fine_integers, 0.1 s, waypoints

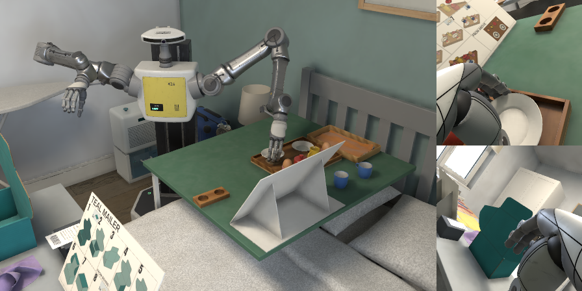R 497 -303 262, 58 -1 -81, 81 -2 58, 69, tips 12 8 134, 25 94 136, 7 93 135, -11 94 131. L 418 535 51, 4 -13 -99, -100 0 -4, 98, tips 9 8 134, 25 -107 135, 6 -107 135, -11 -105 131. Base. Camera 2108 469 978, -88 -9 -47, -10 100 -1
49674,-30257,26179,18892,18411,5973,6931,1163,816,13402,2481,9393,13558,661,9341,13550,-1135,9405,13139,41808,53486,5125,21683,-21683,1842,9831,905,784,13366,2456,-10653,13541,625,-10680,13533,-1068,-10460,13140,0,0,0

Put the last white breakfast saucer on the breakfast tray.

49702,-30187,26184,18903,18411,5983,6928,1211,850,13450,2479,9409,13558,658,9356,13552,-1130,9385,13137,41682,53972,4059,21705,-21682,1797,8264,804,396,13462,2399,-10310,13612,621,-10665,13533,-1097,-10411,13117,-1,-1,-4
